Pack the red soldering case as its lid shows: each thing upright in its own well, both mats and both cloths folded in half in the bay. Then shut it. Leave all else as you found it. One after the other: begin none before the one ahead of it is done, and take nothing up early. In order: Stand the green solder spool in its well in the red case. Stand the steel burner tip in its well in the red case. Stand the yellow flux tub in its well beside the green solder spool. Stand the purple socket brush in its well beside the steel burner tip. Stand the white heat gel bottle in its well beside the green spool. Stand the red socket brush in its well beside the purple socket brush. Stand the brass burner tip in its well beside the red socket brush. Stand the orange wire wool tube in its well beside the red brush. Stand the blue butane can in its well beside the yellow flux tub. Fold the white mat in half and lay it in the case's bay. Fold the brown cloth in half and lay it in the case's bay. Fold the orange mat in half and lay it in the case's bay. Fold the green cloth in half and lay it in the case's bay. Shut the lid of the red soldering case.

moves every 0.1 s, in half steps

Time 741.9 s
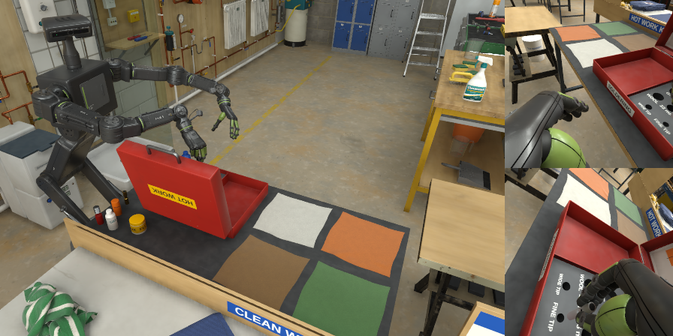C534 R440721591499600497574499432004t516538625i524556625m506557626r489543556l478542551e362668560 L463714640464579450418499557096t515512623i521394624m504394625r487393622l472396602e396670717

R500524500r500500501l501500501
R498520499
R496516499499500498500t500507498r500499502
R496510499
R496504499
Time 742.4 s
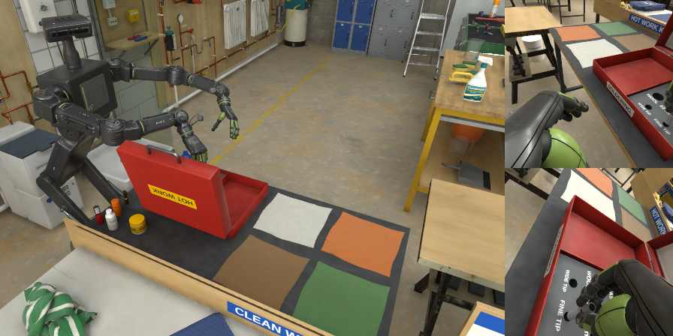C534 R441727592499600497574499433005t515537625i524556625m506557626r490542558l478542552e362671561 L463714640464579450418499557096t515512623i521394624m504394625r487393622l472396602e396669717

hold
R498498499i499497499m500495498
Rt500508498r500500499
R498498499
R496500499r500501499
R496502499498500499500
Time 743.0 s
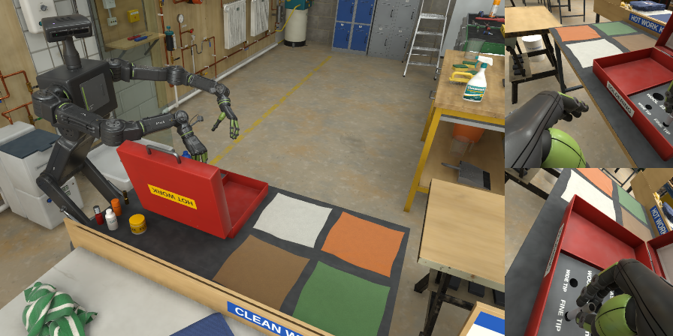C534 R441728592499600497574499433004t515537625i524556625m506557626r490542558l478542552e362672561 L463714640464579450418499557096t515512623i521394624m504394625r487393622l472396602e396670717

hold
R496500501499500498500
R496502499499500496500
hold
R498500499
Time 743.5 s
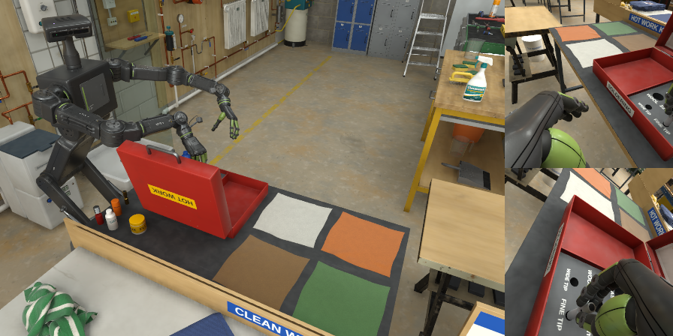C534 R440729592501600496574496433004t515537625i524556625m506557626r490543557l478542552e362672560 L463714640464579450418499557096t515512623i521394624m504394625r487393622l472396602e396670717

hold
hold
R498496499
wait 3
R497496497
hold
hold
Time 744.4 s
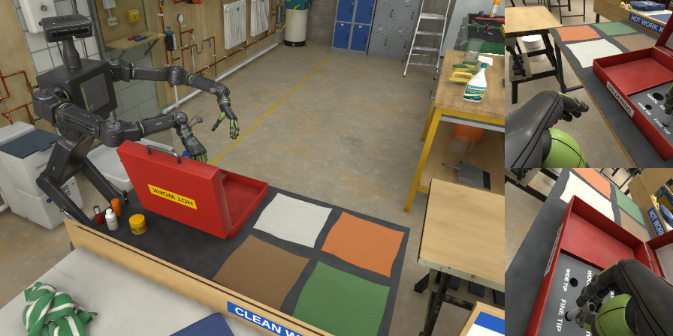C534 R440729591501600496574496433004t515537625i524556625m506557626r490543557l478542552e362672560 L463714640464579450418499557096t515512623i521394624m504394625r487393622l472396602e396670717

hold
R496496501
hold
R496498501
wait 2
R498500499
R498502499
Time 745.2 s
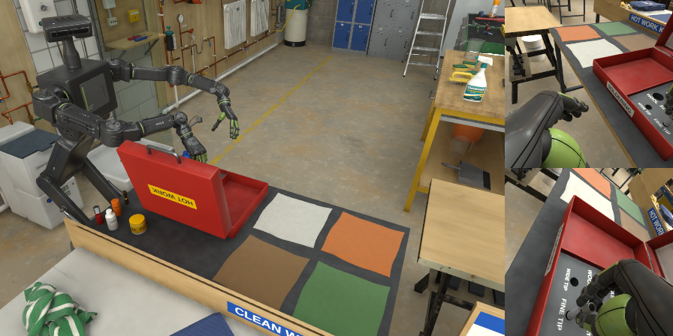C534 R440729592501600496574496433004t515537625i524556625m506557626r490543557l478542552e362672560 L463714640464579450418499557096t515512623i521394624m504394625r487393622l472396602e396670717

R498504499
R498504499
R498504499
R496502499
R496500499
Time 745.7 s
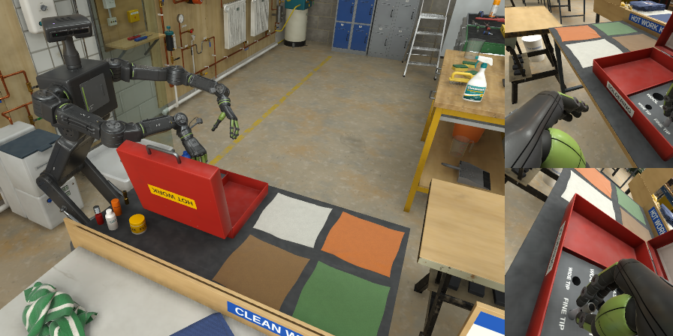C534 R440730592501600496574496433004t515537625i524556625m506557626r490543557l478542552e362673561 L463714640464579450418499557096t515512623i521394624m504394625r487393622l472396602e396670717

hold
hold
R498502499
R498506499
R498506499
R498506499
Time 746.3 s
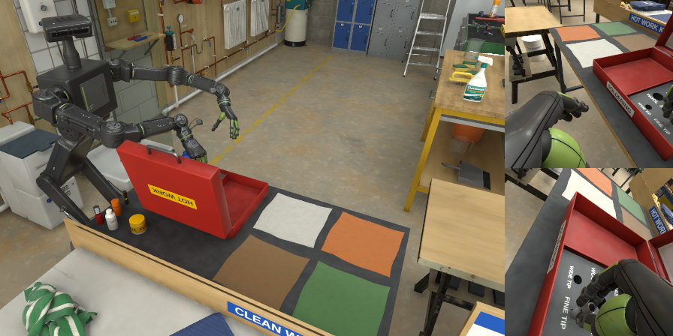C534 R440732592501600496574496433004t515537625i524556625m506557626r490543557l478542552e362674561 L463714640464579450418499557096t515512623i521394624m504394625r487393622l472396602e396670717

R498508499
R498508499
R498506499
R496504499
R496504499
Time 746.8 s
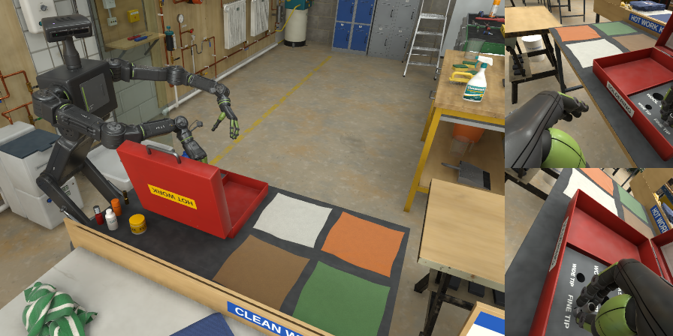C534 R440734592501600496574496433004t515537625i524556625m506557626r490543557l478542552e361675561 L463714640464579450418499557096t515512623i521394624m504394625r487393622l472396602e396670717

R498504499
hold
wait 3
Rt501509497i499496498m500494497r500500499l500500499
R498500499
Ri499496499
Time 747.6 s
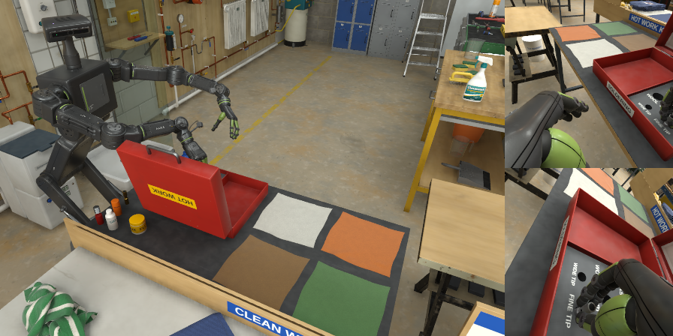C534 R440735592501600496574496433004t516537625i524555625m507557625r490543557l478542551e361676562 L463714640464579450418499557096t515512623i521394624m504394625r487393622l472396602e396670717

hold
hold
Rt500504499i499498499m500497499
Rt500501500i500500499m500499500
Rt500498500i500503500m500502500
Rt500496500i500505500m500504500
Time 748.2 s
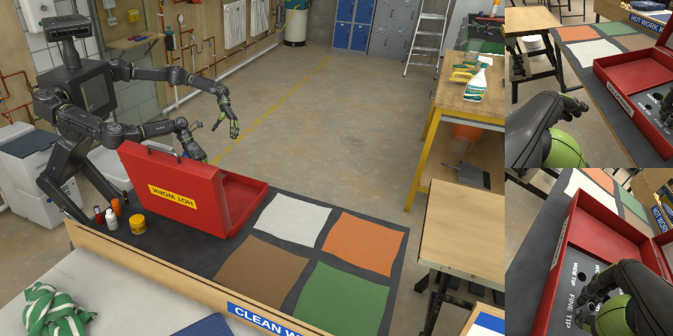C534 R440735592501600496574496433007t516536625i524557625m507558626r490542557l478542551e361676562 L463714640464579450418499557096t515512623i521394624m504394625r487393622l472396602e396670717

Rt500490499i501510500m500510499r500500502l500499501
Ri500509500m500510500r500499504l500499504
Rt499494500i500506500m500505500l500499503
Rr500497504l501499505
Rt499500500i499500500r500498504l501499504
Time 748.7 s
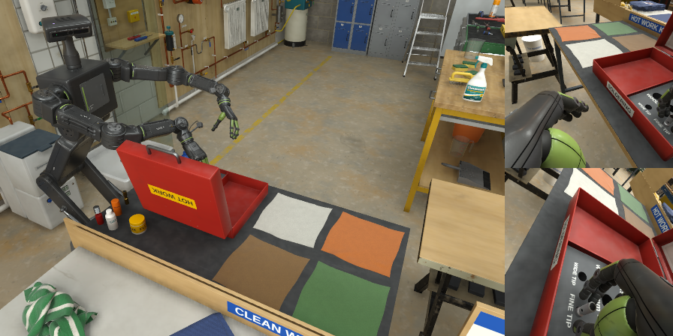C534 R440735592501600496574496433026t515526625i524567625m507567625r490541561l478540555e361676562 L463714640464579450418499557096t515512623i521394624m504394625r487393622l472396602e396670717

Rt500501500l501499504
Rr500500502
Rr500500502
Rl500500501
Rr500501501
R496494499r500501501
R496488499
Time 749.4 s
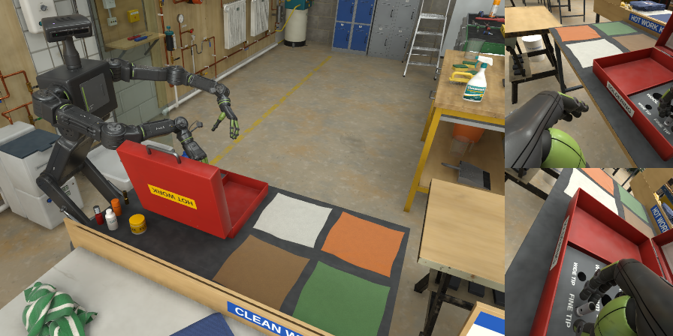C534 R440735592501600496574496433024t515527625i523567625m507567625r490540566l478539560e361676562 L463714640464579450418499557096t515512623i521394624m504394625r487393622l472396602e396670717

R498480499
R498472499
R498468499
R498466499
R498474499
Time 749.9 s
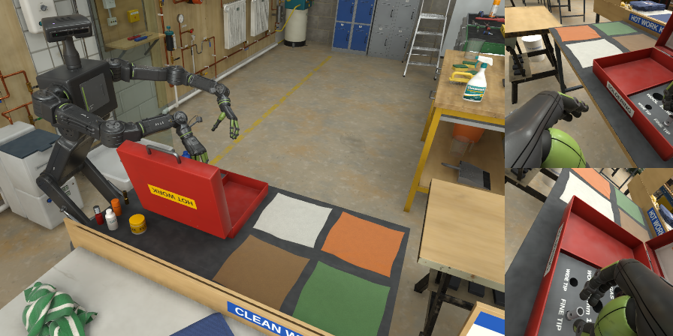C534 R440728592501600496574496433024t515527625i523567625m507567625r490540566l478539560e362673560 L463714640464579450418499557096t515512623i521394624m504394625r487393622l472396602e396670717

R498486501
hold
hold
hold
R484494494t500488500i500512500m500512500
R470490488500498500500t500476500i500523500m500524500
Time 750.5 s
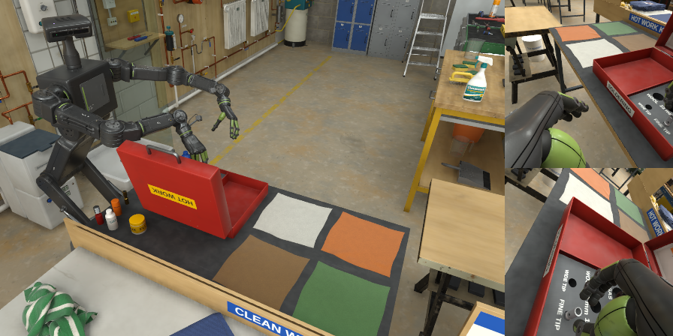C534 R439727592501600496574496433028t515525625i523569625m507569625r490540566l478539560e361672559 L463714640464579450418499557096t515512623i521394624m504394625r487393622l472396602e396670717

R462488483t500476500i500523500m499521500
R458488484502496499500m499514500e483492461
R454488483502496501500
R451486478502496501500
R444486478502496501500
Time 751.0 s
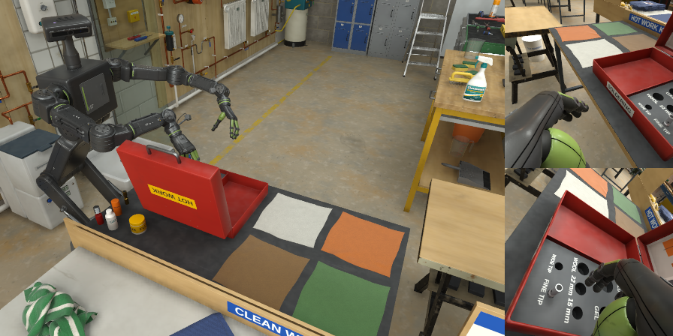C534 R428724587501600497576497435075t515502625i523592625m506591626r490540566l478539560e356671547 L463714640464579450418499557096t515512623i521394624m504394625r487393622l472396602e396669717

R439484475502496501500
R434482472502496501500
R430482469502494501500
R425484462502494501500e448486439
R426486456502492501500
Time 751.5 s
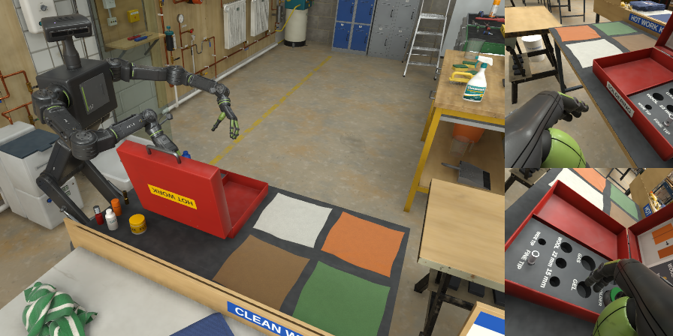C534 R410720579501600499579499439075t515501625i523592625m506591626r490540566l478539560e344669532 L463714640464579450418499557096t515512623i521394624m504394625r487393622l472396602e396670717

R428488447501492502500
R430492440501492502500
R433494435501492502500
R435496437500490500500
R435496437500490500500
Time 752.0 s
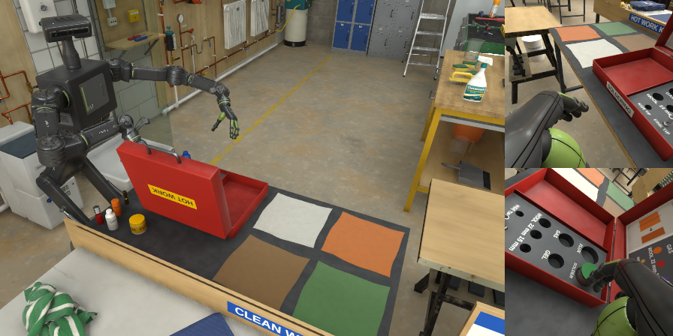C534 R391718563501600500584499446075t515501625i523592625m506591626r490540566l478539560e321667516 L463714639464579450418499557096t515512623i521394624m504394625r487393622l472396602e396670717

R435496437501492502500
R438496438501492502500
R443496441500492500500
R447496442500492500500
R453496440500494500500
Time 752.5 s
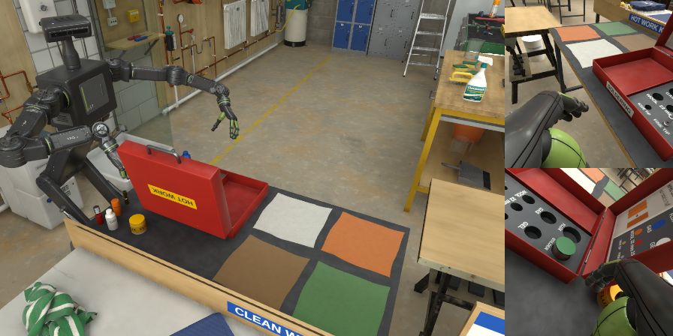C534 R375717546500600500588500453075t515501625i523592625m506591626r490540566l478539560e293662509 L463714639464579450418499557096t515512623i521394624m504394625r487393622l472396602e396670717

R461498442500496500500
R466500445500496500500 L498498501
R471498446
R476498449500498500500
R479498452
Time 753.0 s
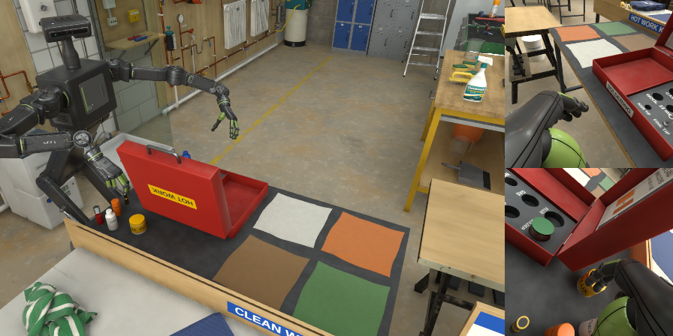C534 R366718531500600500590500456075t515501625i523592625m506591626r490540566l478539560e274657510 L463714639464579450418499557096t515512623i521394624m504394625r487393622l472396602e396670717

R482500455500498500500
R488500456
R494500456
R505502459
R519504464500498500500
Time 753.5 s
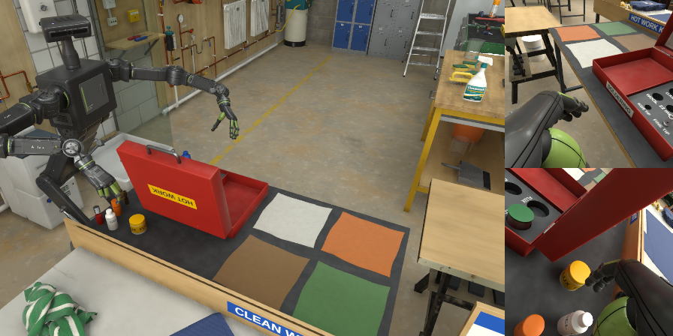C534 R365718518500600501590500456075t515501625i523592625m506591626r490540566l478539560e269654511 L462714639464579450418499557096t515512623i521394624m504394625r487393622l472396602e396670717

R529504471
R537504475
R540504481
R541502483
R541502483498500499500
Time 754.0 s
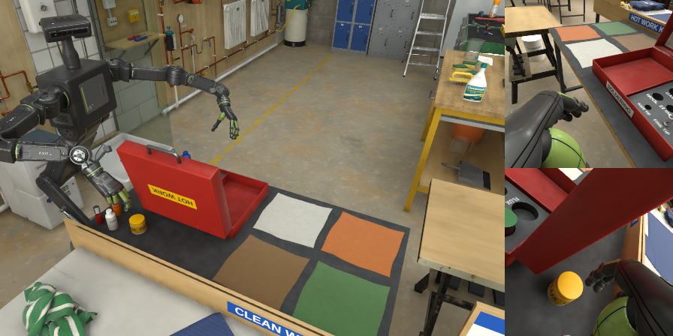C534 R374720511499600501590501457075t515501625i523592625m506591626r490540566l478539560e278658509 L463714639464579450418499557096t515512623i521394624m504394625r487393622l472396602e396670717

R539504483e540504493
R538510486
R536516488
R526526497
R516528504
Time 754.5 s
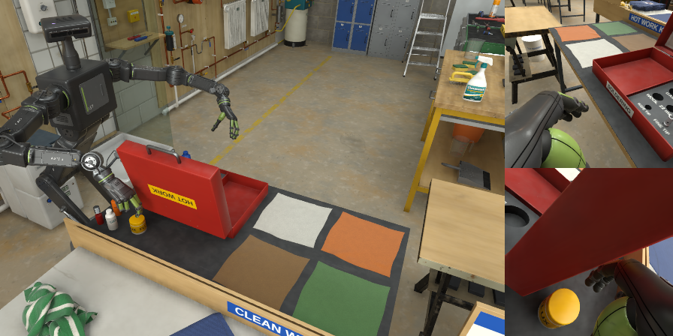C534 R385725507500600500591500457075t515501625i523592625m506591626r490540566l478539560e288660509 L463714639464579450418499557096t515512623i521394624m504394625r487393622l472396602e396670717

R510526508
R508520506
R505516505
R504512505
R501506504
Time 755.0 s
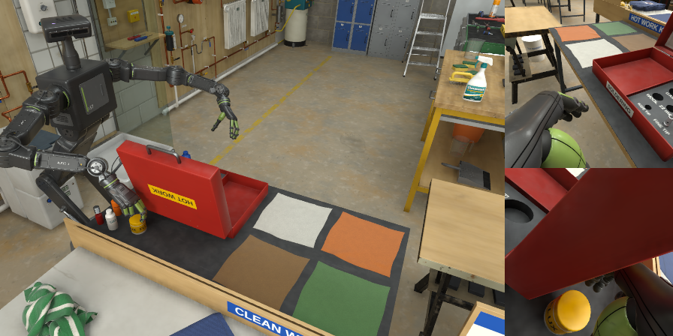C534 R388731508500600500591500457075t515501625i523592625m506591626r490540566l478539560e291662509 L463714639464579450418499557096t515512623i521394624m504394625r487393622l472396602e396670717

hold
hold
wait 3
R499496504
hold
hold
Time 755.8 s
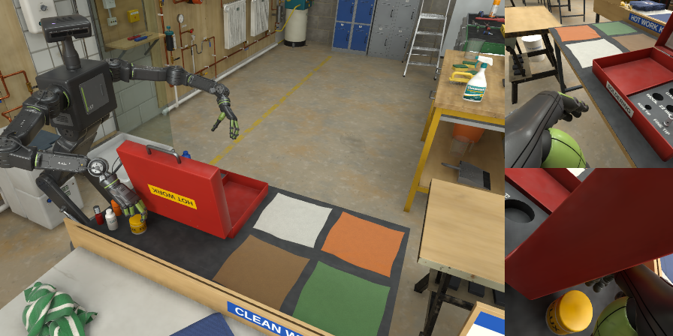C534 R388731509500600500590500457075t515501625i523592625m506591626r490540566l478539560e291662509 L463714639464579450418499557096t515512623i521394624m504394625r487393622l472396602e396670717

R501496502
hold
hold
R501502504
R502508506
R504512505
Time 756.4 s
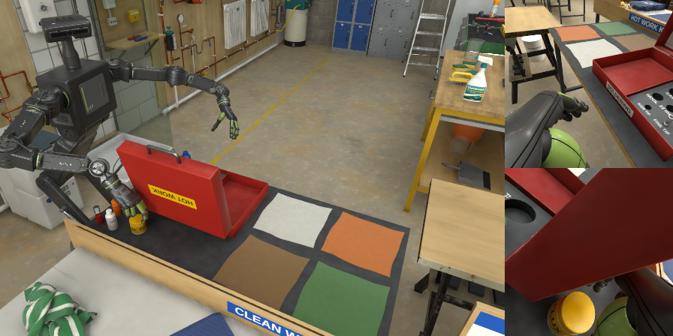C534 R388733509500600500591500458075t515501625i523592625m506591626r490540566l478539560e292663509 L463714639464579450418499557096t515512623i521394624m504394625r487393622l472396602e396670717

R503514503
R501514504
R499514504
R499512502
R499510502
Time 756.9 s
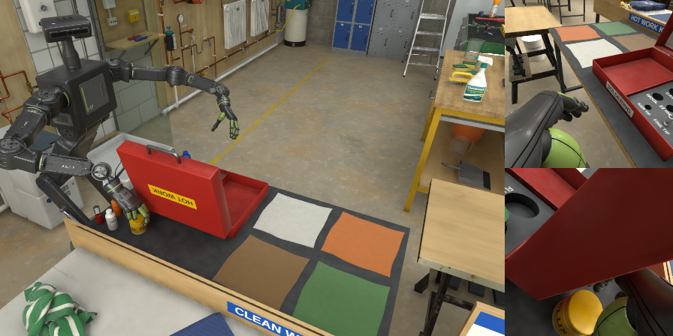C534 R389737509500600500591500457075t515501625i523592625m506591626r490540566l478539560e294664509 L463714639464579450418499557096t515512623i521394624m504394625r487393622l472396602e396670717

R499508502
R498506501
R498502501
hold
hold
Rt500504500i500495500m500495500
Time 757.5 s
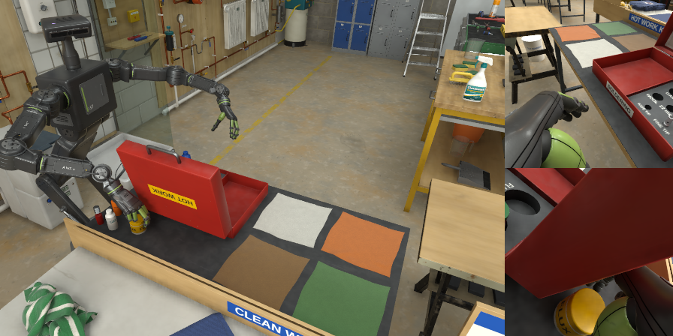C534 R389738509500600500590500457075t515501625i523592625m506591626r490540566l478539560e294665509 L463714639464579450418499557096t515512623i521394624m504394625r487393622l472396602e396670717

hold
Ri500495500
Rt500504500i500495500m500495500
Ri500495500m500495500
Rt500504500i500495500m500495500
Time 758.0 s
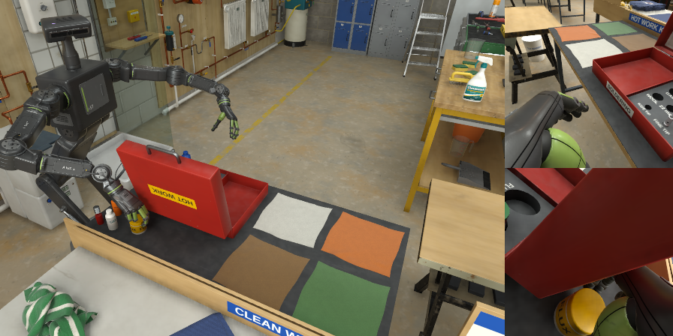C534 R389738509500600500590500457061t515507625i523583625m506583626r490540566l478539560e294665509 L463714639464579450418499557096t515512623i521394624m504394625r487393622l472396602e396670717

Rt500504500i500495500m500495500
Ri500495500m500499500
R499498502t500504500i500501500
Rt500504500i500502500
Rt500499500i500499500m501499500
Rt500506500i500495500m500496499r500500499l501500499
Rt501512498i500492499m500492498r500500497l501500497
Rt501518498i499491499m500491498
